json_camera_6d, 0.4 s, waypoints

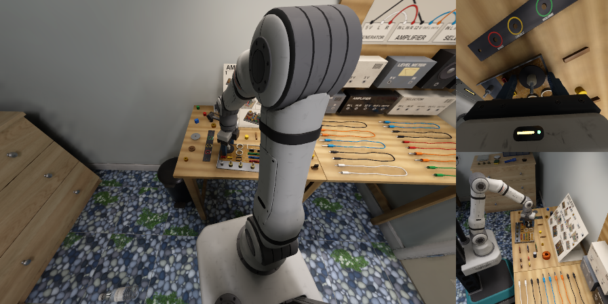R 1 -22 712, 0 64 77, 45 -69 57, 65. Base. Head -14 50. Camera 552, 0 -64 -77
{"arm": {"position": [0.001, -0.022, 0.712], "rotation": [-0.895, -0.339, 0.289, 0.446, -0.686, 0.575], "gripper": 0.065}, "base": [0.000, 0.000, 0.000], "head": [-0.243, 0.874]}

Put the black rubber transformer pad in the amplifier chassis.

{"arm": {"position": [0.015, -0.045, 0.690], "rotation": [-0.891, -0.348, 0.293, 0.454, -0.674, 0.583], "gripper": 0.065}, "base": [0.000, 0.000, 0.000], "head": [-0.242, 0.874]}
